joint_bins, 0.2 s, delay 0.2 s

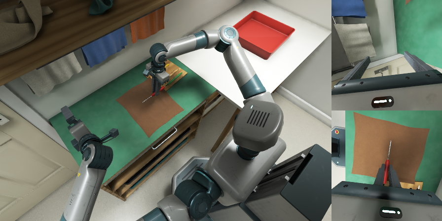R joints 112 21 -97 95 113 -82 -19, 588 -17 75, 0 13 -99, 100 1 0, 15. L joints 134 79 -100 134 65 -71 -30, 580 400 251, 91 0 -42, -42 0 -91, 128. Torso joints 456. Base. Camera 84 365 903, 39 -35 -85, -67 -74 0

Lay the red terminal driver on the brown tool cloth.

124 125 124 132 123 135 134 22 128 128 128 128 128 128 128 255 128 128 128 128
